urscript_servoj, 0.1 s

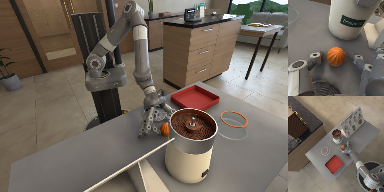R joints -81 43 -58 124 -23 -22 152, 640 269 29, 75 15 -64, 30 -95 13, 73, tips 0 -49 175, 30 119 162, 0 48 178, -30 120 160. Torso joints 571. Camera 1097 63 536, -81 20 -55, 27 96 -6
servoj([-1.4089, 0.7452, -1.0192, 2.1653, -0.4040, -0.3910, 2.6534])
rq_move(132)
set_thumb([0.000, -0.049, 0.175])
set_index([0.030, 0.119, 0.162])
set_middle([0.000, 0.048, 0.178])
set_ring([-0.030, 0.120, 0.160])
set_torso([0.571])

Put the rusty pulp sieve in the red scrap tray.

servoj([-1.4196, 0.6659, -1.0164, 2.1818, -0.3994, -0.3284, 2.5687])
rq_move(131)
set_thumb([0.000, -0.050, 0.175])
set_index([0.030, 0.123, 0.158])
set_middle([0.000, 0.048, 0.177])
set_ring([-0.030, 0.124, 0.157])
